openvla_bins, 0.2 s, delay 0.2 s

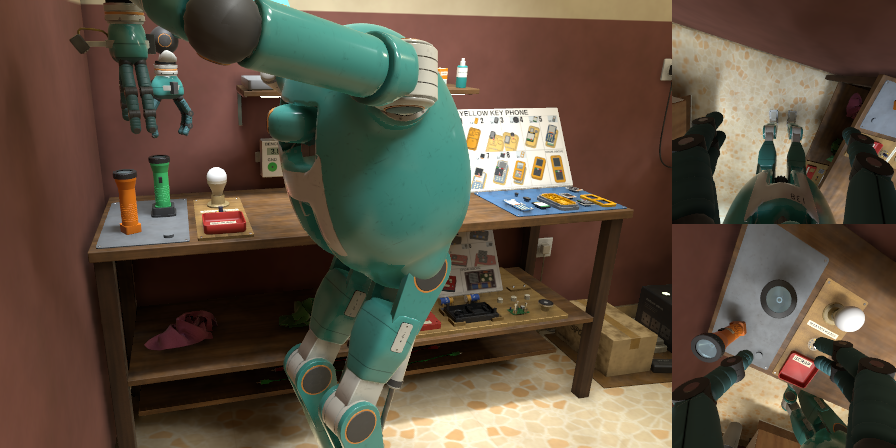R -454 -254 1501, -3 95 32, 69 -21 69, 68, tips 0 -43 146, 12 41 147, -12 42 147. L -334 -177 914, -2 95 32, -48 -29 83, 126, tips 0 75 145, 12 -74 147, -12 -74 147. Base. Camera 1221, 2 -95 -32

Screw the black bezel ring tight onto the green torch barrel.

129 128 127 128 128 128 138 128 128 128 128 128 128 128 128 128 128 128 128 128 128 128 255 128 128 128 128 128 128 128 128 128 128 128 128
